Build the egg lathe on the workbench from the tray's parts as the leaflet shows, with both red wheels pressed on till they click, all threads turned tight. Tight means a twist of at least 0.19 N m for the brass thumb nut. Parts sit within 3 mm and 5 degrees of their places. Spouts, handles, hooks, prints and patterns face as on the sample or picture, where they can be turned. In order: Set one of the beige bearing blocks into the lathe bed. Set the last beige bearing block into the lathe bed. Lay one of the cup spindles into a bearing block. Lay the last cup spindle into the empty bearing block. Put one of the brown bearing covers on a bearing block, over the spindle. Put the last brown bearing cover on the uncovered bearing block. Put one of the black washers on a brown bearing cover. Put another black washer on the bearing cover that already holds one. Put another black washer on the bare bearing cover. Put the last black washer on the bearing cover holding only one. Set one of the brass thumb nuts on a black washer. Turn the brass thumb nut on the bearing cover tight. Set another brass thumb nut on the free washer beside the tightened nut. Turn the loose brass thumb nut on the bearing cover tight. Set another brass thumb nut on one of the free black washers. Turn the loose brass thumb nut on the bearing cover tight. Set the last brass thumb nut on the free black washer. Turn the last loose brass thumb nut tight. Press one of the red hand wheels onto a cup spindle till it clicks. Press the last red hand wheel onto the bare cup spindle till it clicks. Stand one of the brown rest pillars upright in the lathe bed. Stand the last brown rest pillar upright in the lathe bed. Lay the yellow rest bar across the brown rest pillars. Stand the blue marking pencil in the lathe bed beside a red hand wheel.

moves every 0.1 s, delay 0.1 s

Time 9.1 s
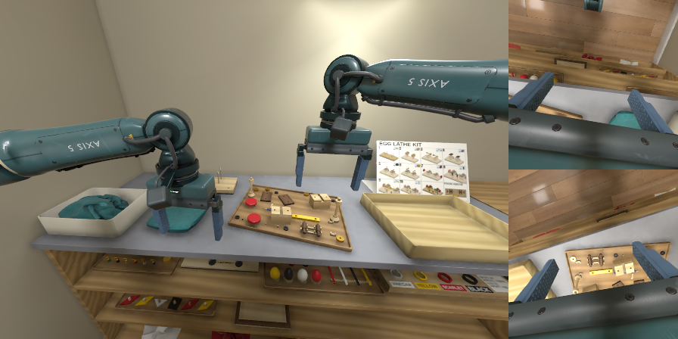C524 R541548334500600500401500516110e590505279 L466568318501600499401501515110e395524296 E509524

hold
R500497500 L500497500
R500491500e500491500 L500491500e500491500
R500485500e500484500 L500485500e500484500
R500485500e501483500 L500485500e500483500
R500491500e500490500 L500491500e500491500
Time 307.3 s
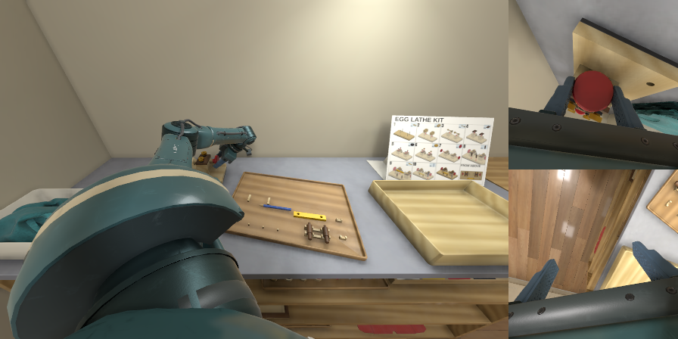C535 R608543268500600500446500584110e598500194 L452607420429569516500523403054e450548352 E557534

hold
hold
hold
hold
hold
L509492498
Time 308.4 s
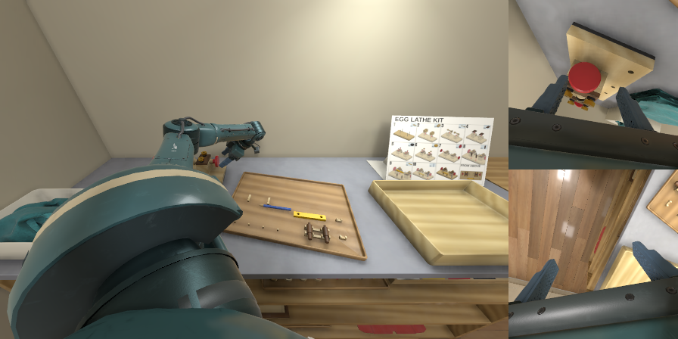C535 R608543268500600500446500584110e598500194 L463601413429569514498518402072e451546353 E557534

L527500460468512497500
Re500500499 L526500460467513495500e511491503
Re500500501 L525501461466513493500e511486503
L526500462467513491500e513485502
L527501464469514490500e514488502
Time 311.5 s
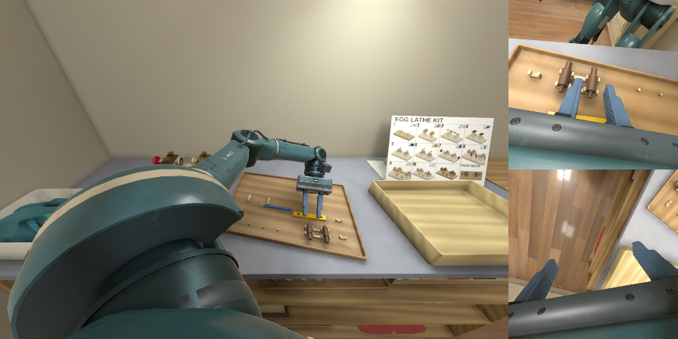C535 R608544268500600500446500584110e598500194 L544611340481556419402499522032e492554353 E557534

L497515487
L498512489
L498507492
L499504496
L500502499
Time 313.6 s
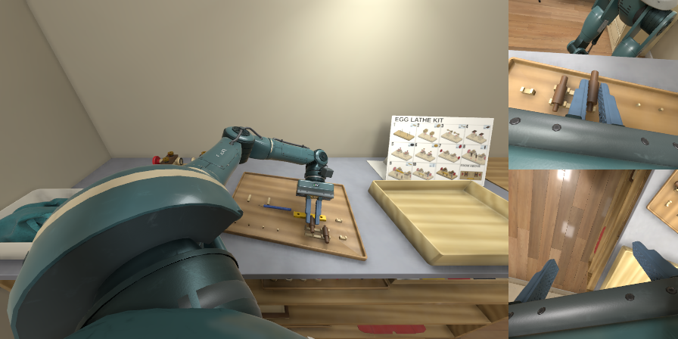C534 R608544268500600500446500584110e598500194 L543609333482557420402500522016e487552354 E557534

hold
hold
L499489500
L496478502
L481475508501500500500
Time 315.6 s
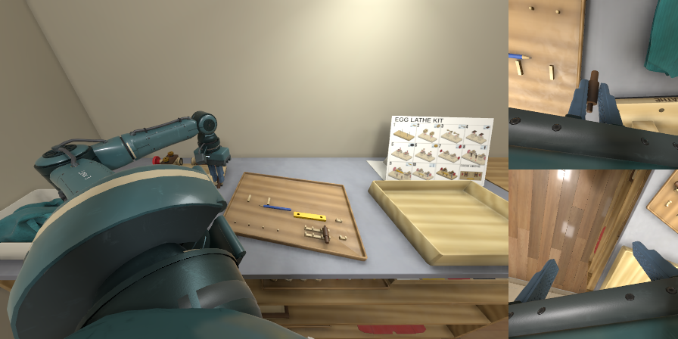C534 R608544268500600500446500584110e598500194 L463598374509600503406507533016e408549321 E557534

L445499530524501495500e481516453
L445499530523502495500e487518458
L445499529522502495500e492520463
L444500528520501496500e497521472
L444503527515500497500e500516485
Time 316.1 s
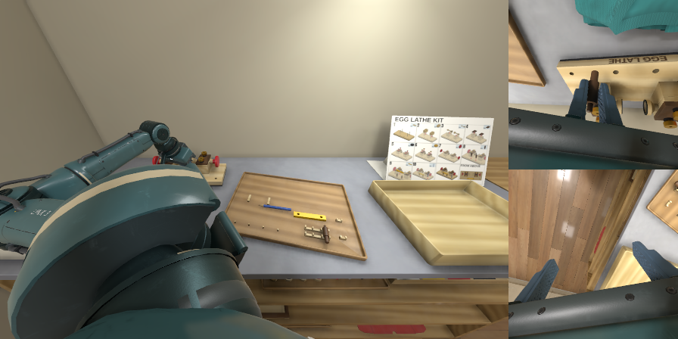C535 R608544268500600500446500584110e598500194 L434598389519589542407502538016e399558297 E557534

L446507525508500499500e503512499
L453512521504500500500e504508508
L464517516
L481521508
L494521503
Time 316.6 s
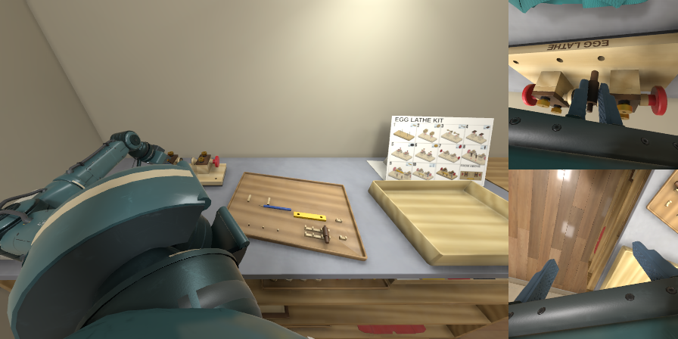C535 R608544268500600500446500584110e598500194 L409604400521582552408500538016e400564296 E557534

L500514501
hold
hold
hold
hold
hold
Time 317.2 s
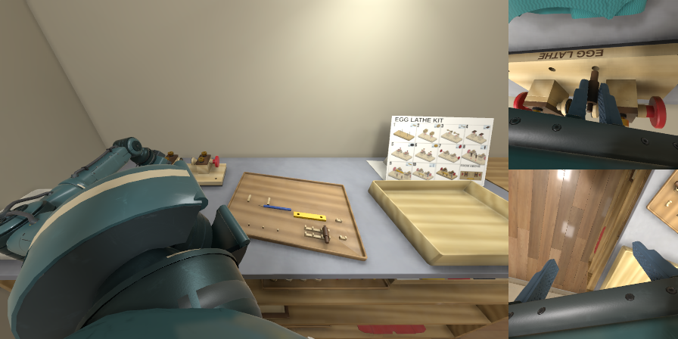C535 R608544268500600500446500584110e598500194 L409609400521583552408499538016e401566297 E557534

L500502500
L500504500
L500506500
L500506499
L500506499
L500505500
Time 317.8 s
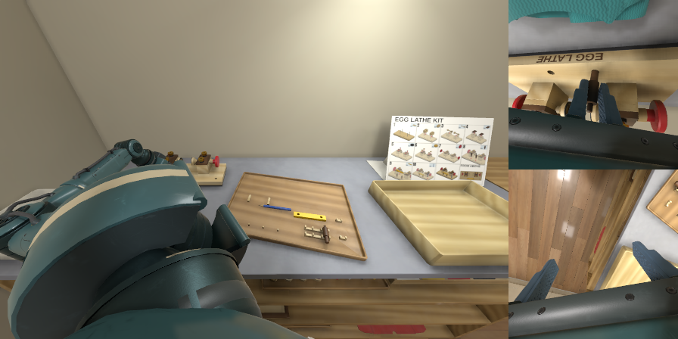C535 R608544268500600500446500584110e598500194 L409611400521583552408499538016e401567297 E557534

L500506500
L500508500
L500509500
L500509500
L500510500
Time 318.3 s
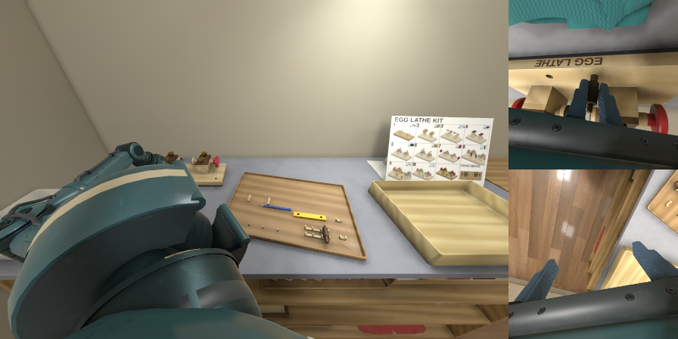C534 R608544268500600500446500584110e598500195 L409613400521582553408499538016e401568297 E557534

L500511500
L500511500
L500510500
L500510500
L500510500
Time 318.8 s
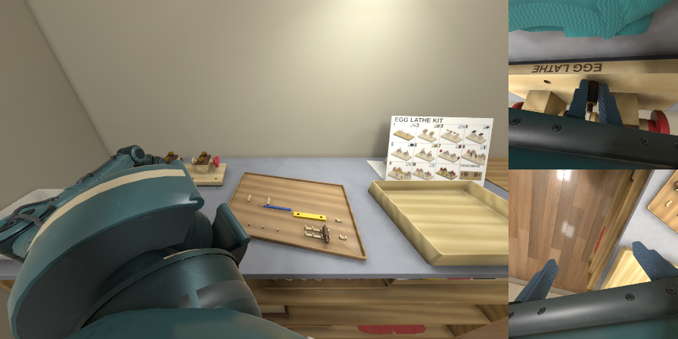C534 R608544268500600500446500584110e598500195 L409615400521582553408499538016e402569297 E557534

L500510500
hold
L500502501500500500500
L500502500498500500500
hold
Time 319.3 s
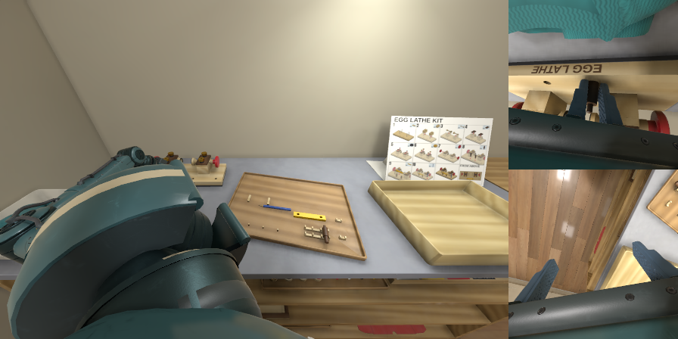C534 R608544268500600500446500584110e598500195 L409616400521581554408499538016e402569296 E557534

hold
L500502500500500500500
hold
L500502500499500500516
hold
hold
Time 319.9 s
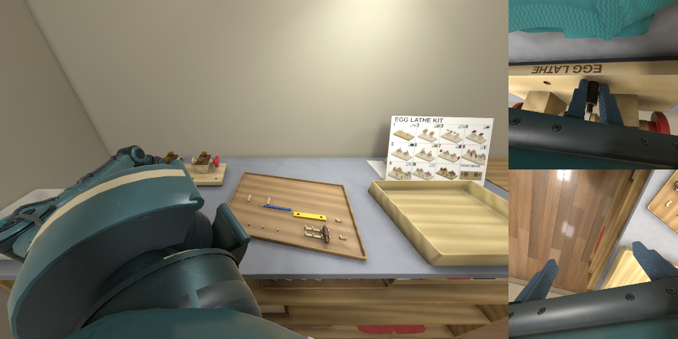C534 R608544268500600500446500584110e598500194 L409616400521582552408500538022e402569297 E557534

hold
hold
hold
L498490494
L500481487
L516478484499501501500
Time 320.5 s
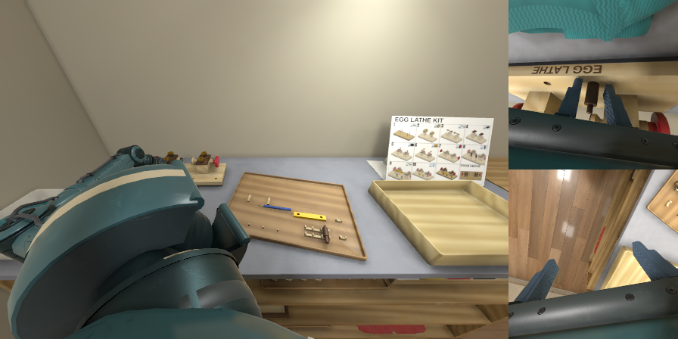C535 R608544267500600500446500584110e598500194 L409615399521583552408500538032e401568296 E557534

L537480486499503502500
L552486489497510507500
L557493491495518512500e499483517
L556498493493525516500e503481530
L550500493492529517500e506479535
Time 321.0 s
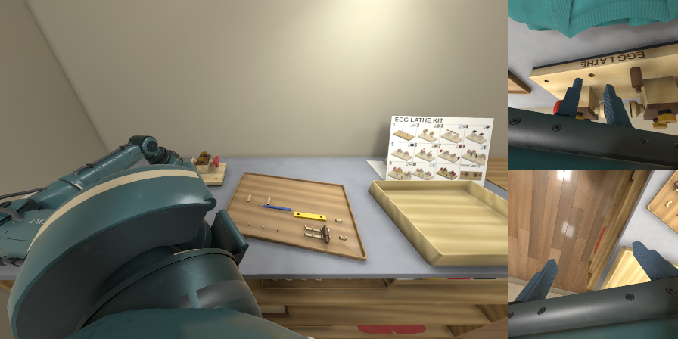C534 R608544268500600500446500584110e598500194 L428606392520587546414492551032e399561295 E557534

L549499493491531516500e510481539
L548500494490532515500e514483541
L549499494489533513500e520485545
L547500493489533511500
L548499490489533509500
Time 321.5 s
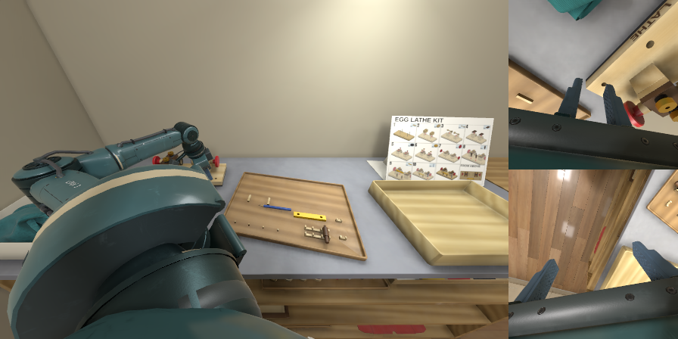C535 R608544268500600500446500584110e598500194 L454606389512597520460486590032e405551316 E557534

L547499489488533507500
L547498488488534505500
L547499487488534504500
L546499486487533502500
L546498485486533500500
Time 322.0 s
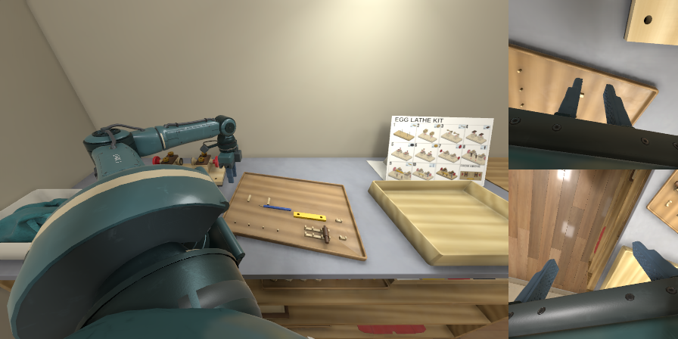C535 R608544268500600500446500584110e598500194 L479605383504600493522506597032e422545337 E557534

L546498483486533498500
L546498481485533496500
L545497480484533495500
Re500500501 L545497480484532493500e548495518
L544497478484531491500
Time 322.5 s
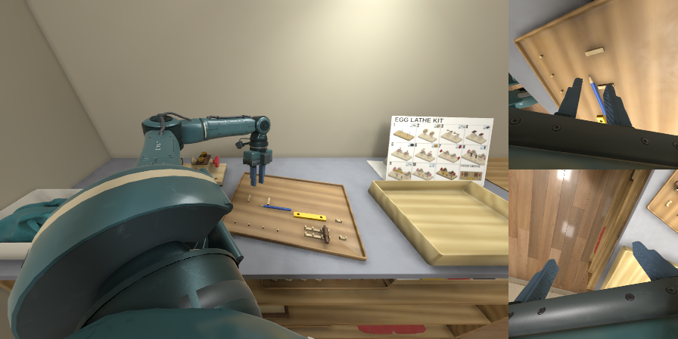C535 R608544268500600500446500584110e598500194 L504604374496594465574527562032e445543351 E557534

L543496477483530489500
L542497475482529488500
L543497475482528487500
L546497473483526486500
L548498471484523486500e552510497
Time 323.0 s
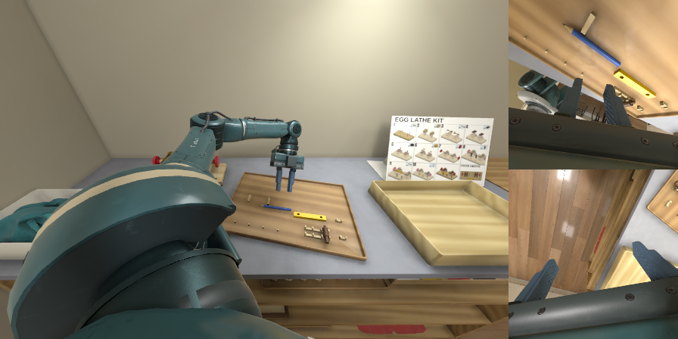C535 R608544268500600500446500584110e598500194 L527602361487580441598520506032e471544356 E557534

L551501469488517489500e552508493
L553504468492510493500e549508489
L545510469496504496500
L532517472
L516520479
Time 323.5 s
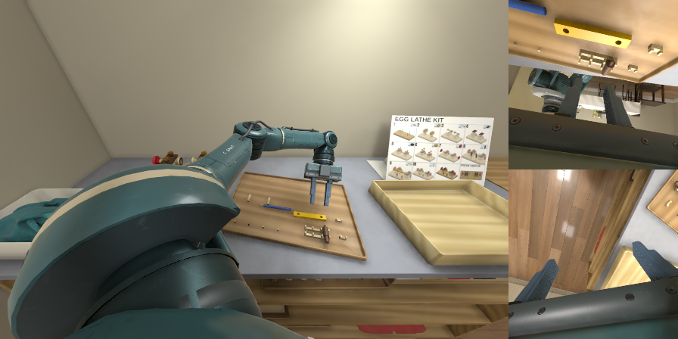C534 R608543268500600500446500584110e598500194 L553604345483569430597501477032e496549352 E557534

L504520485
L499512493
hold
hold
L499505496
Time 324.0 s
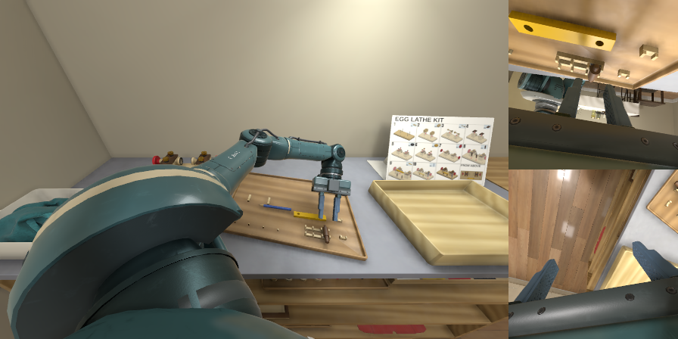C535 R608543268500600500446500584110e598500194 L557611338483570430597501477032e499552351 E557534

L498510491
L496513488501499500500
L496513487
L497511488
L498509491e498500500
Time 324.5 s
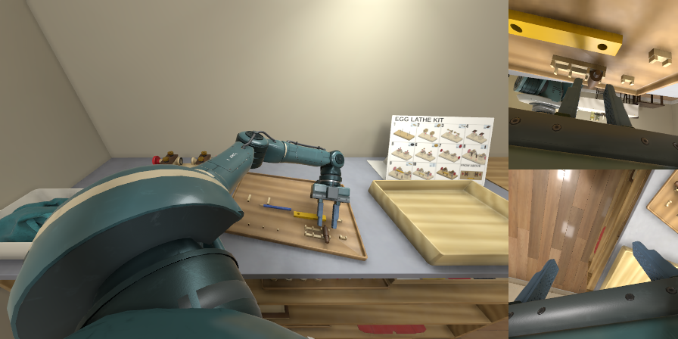C535 R608543268500600500446500584110e598500194 L555616334484570431598501478032e496554351 E557534

L499507494
L499504496
hold
hold
hold
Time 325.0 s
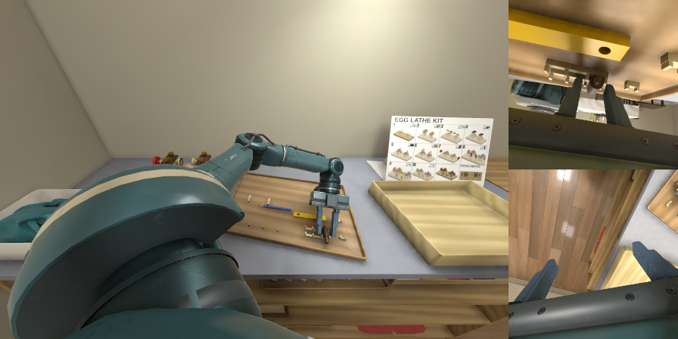C535 R608544267500600500446500584110e598500194 L555620331484570431598501478032e495555351 E557534

L500500500500500500468
hold
hold
hold
hold
hold
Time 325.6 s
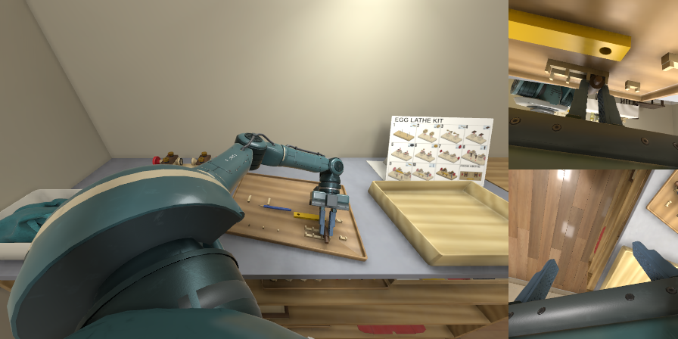C535 R608544268500600500446500584110e598500194 L555620331484570431598501478016e495555351 E557534

L500498500
L500494500
L500488500
L500481500
L500479500
L500481500
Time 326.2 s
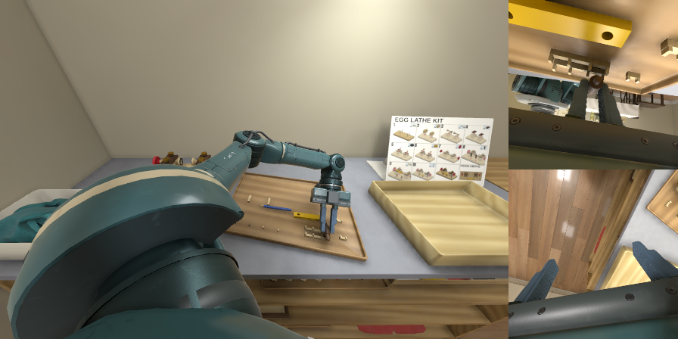C535 R608544268500600500446500584110e598500194 L555615331484570431598501478016e494553352 E557534

L500487500
L500494500
hold
L500500500
hold
L500494500
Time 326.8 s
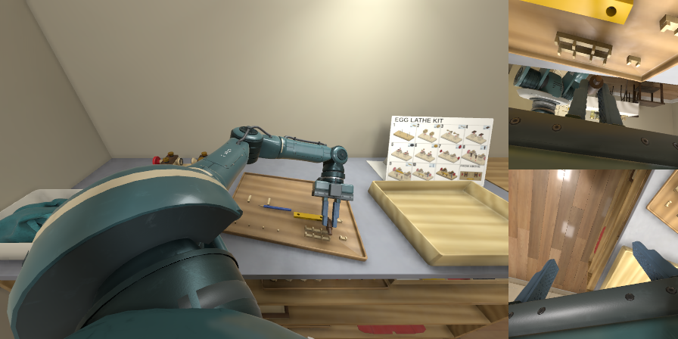C535 R608544268500600500446500584110e598500194 L555609331484570431598501478016e493551353 E557534

L500483500
L492476507e492486504
L479475518501500501500
L467480529504499504500
L458488537509497509500
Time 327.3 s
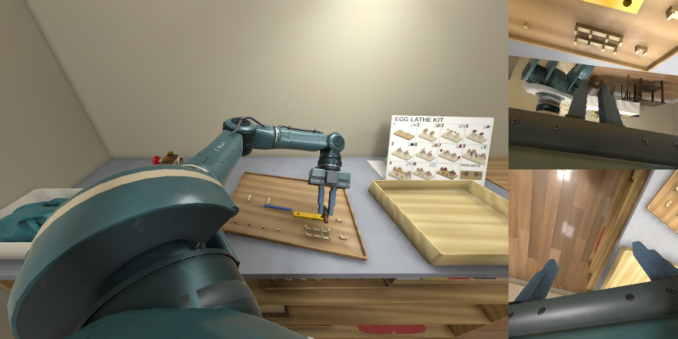C534 R608543268500600500446500584110e598500194 L549599336484571432598502479016e489546354 E557534

L454496540515495513500e471487503
L454499541519494515500e473487502
L454501542522493515500e474489501
L453502542523492515500e474491500
L452502540524492514500e472494499
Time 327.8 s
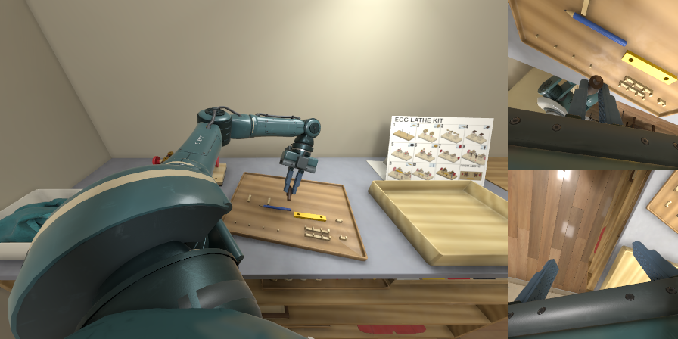C534 R608544268500600500446500584110e598500194 L525597357471584454595530494016e473540356 E557534

L451501539524492512500e468494497
L450501537525491511500
L449500534525491509500
L448500532526491508500
L447500529526491507500
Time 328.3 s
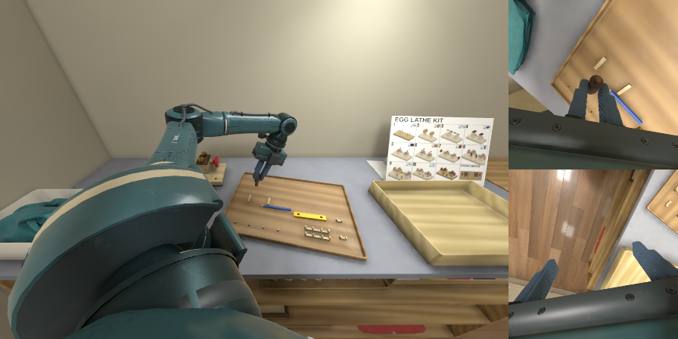C535 R608544268500600500446500584110e598500194 L498598377458590488586544527016e455538354 E557534

L446499527526491505500
L445499526527491504500
L445499523527492502500
L444498520527492501500
L442498519526493500500e457516467
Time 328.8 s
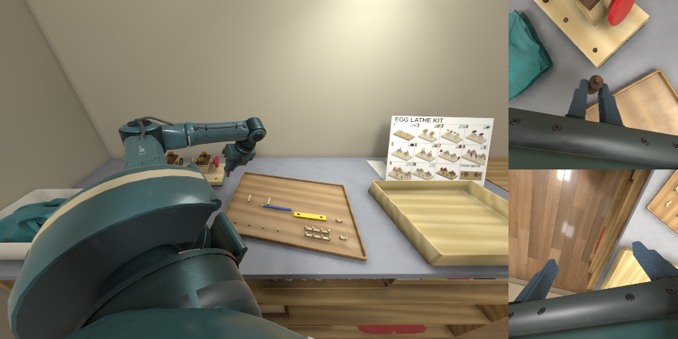C535 R608544268500600500446500584110e598500194 L469597390451584524576528558016e432544344 E557534

L442498518525494499500e457515462
L442501517521495498500e463515461
L442503515514497499500
L448510512508498499500
L458518509
